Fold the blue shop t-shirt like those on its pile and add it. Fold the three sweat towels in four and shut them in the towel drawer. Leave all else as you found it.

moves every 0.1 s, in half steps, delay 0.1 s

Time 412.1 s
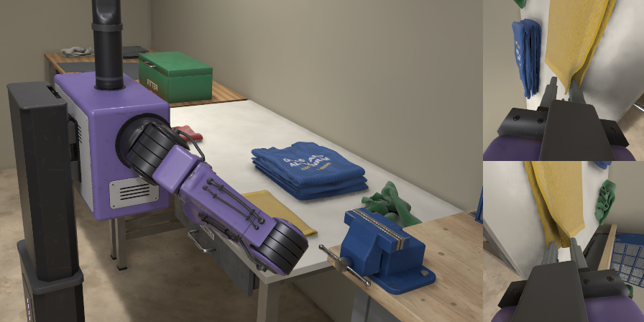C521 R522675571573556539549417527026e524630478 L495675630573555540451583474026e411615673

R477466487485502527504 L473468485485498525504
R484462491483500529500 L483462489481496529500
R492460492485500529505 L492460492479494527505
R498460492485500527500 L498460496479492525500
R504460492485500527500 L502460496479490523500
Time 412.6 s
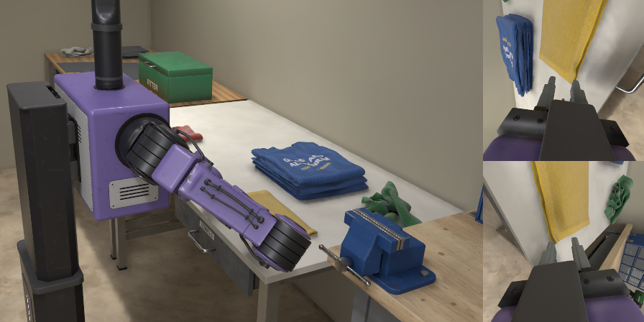C521 R518668569561572533563431534033e526626477 L490668627561572534439570463032e410609675

R508460490485500527500e512472495 L506460496479488523500
R513460487485500527504e512470491 L512460495477488523504
R519460485485500527500 L516460497477488523500
R523462485485500527500 L520462497479490523500
R523468489489500523500 L520466499481492519500
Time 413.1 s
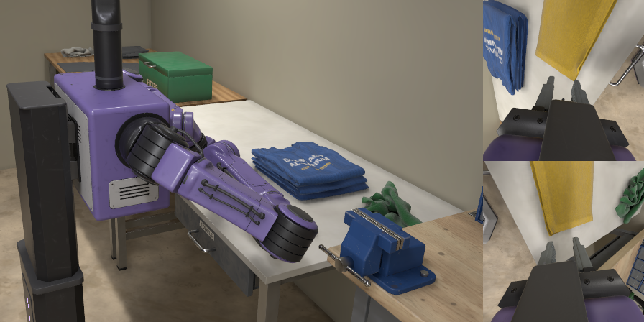C521 R521660566546585524575448541037e528620476 L492660626546585526432552448036e414603676

R522476491491500518500 L518474499485494515500
R514486495 L512484499
hold
hold
hold
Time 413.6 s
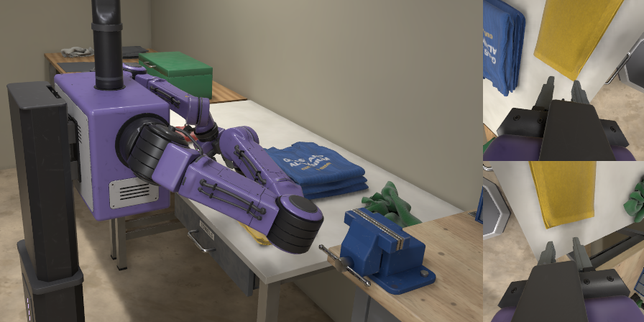C521 R524656565537591520580458543037e529616475 L495656626538590521430542442036e417600676

R504492492498504504500 L504494498498492502503
R507484484498506508503 L510490494494484504504
R511472473497510512500 L517484487490474506500
R512468465497512516500 L523482481488468509500
R514464461495514516500e497472470 L529482477488464509500e563486483
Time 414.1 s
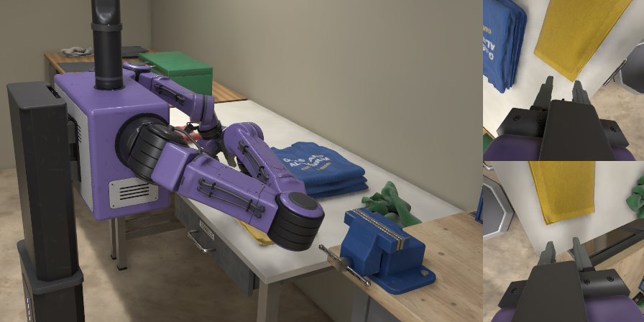C521 R525652561533593517584463540037e530612472 L497654625532592521437537432040e422598675

R514464459495514518500 L531484472486462509503e567486477
R514464459495514518500 L533488470486462509500e563488477
R514464459495514518500 L533490468486462509500e561484475
R514466459495514518500 L534492466486464511500e561484473
R514466457495514518500 L534494464486464511503e561486471
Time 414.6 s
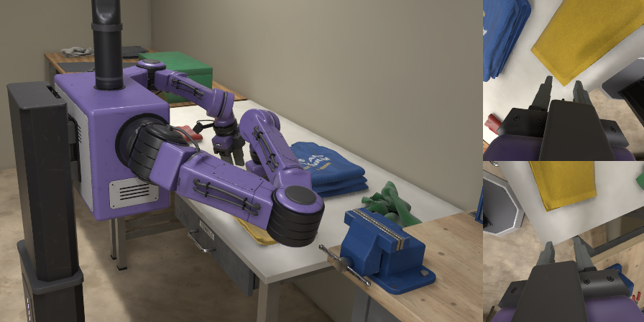C521 R528645553522597511591476532040e528606465 L504651619521596519456526414043e436595670

R512470457495514518500 L536498464486464509500
R512470457495514518503 L538498462486462509500
R512472457495514516500 L540500460488462509500
R514472457495514514500 L540500460490462506500
R514474455497516512500 L542504458494462504500e558490453
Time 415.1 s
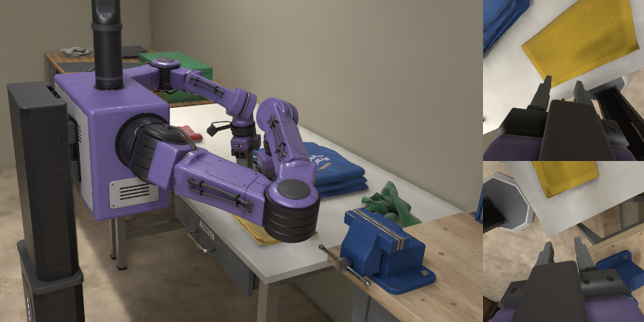C521 R531639544511599506596488524043e525601458 L512651611509599514479516403046e448591662

R512474455496516510500e480484469 L544508456496460504500e556494449
R510476455498516508500 L546514452498460504500e561500441
R510478453498516506500 L550520450500460504500
R510476453498516504500 L552524447502460504500
R508478452496516506500 L553530445502460502500
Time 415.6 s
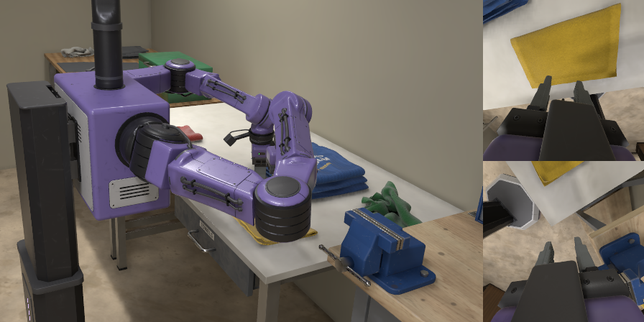C521 R534634535506600503599494512043e520597451 L522654601501599515507515401046e460590650

R508480452496516506500 L553534441500460502500e554512419
R506480450496516506500 L555538439500460502500e550520413
R506482450498514506500 L557542437500460502500e551526403
R504482452498514506500 L557544437500460502500e545532398
R504486458498512504500 L549538444500466502500
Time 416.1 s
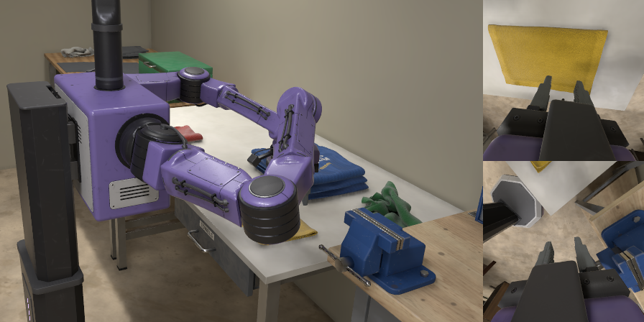C521 R535629524501600501600498502043e514594444 L534662589494599515535516408046e471594631

R502490468498510504500 L538530456500474500500
R501496482 L523518475500486500500
R500498492
hold
L500502500
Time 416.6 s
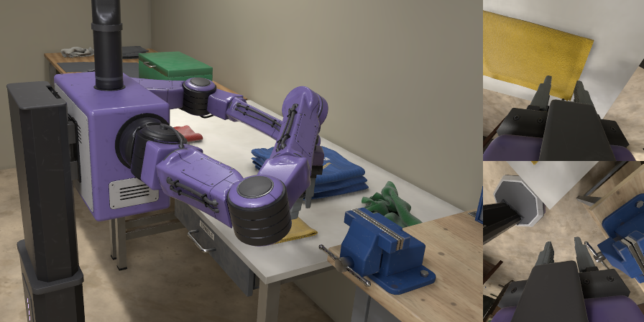C521 R535628520500600501600500497043e511593442 L539666583491599515546517413046e474597621

hold
hold
L500508498
L500516494
L500526490500502500500
L501532488
